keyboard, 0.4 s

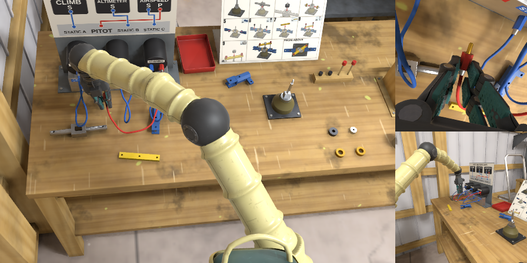R -211 1241 860, 17 99 4, 97 -17 16, 15. Camera 1354, 7 85 52, 100 -9 0

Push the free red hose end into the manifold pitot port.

> d2 f39 w48 k1 e2 l1 x15
